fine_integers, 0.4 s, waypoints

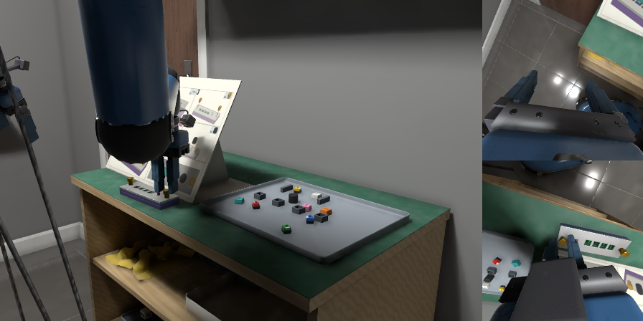R 444 -54 47, 0 0 -100, -1 100 0, 22. L 445 350 148, 44 16 -88, -12 -96 -24, 94. Camera -311 -495 329, 91 32 -25, 33 -94 0
44387,-5422,4726,107,-31401,-3,2229,44465,34957,14805,-28527,2495,-6490,9400

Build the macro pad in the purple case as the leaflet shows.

44386,-5422,4692,2305,-31313,-1,29,44463,34951,14810,-28527,2497,-6492,9400
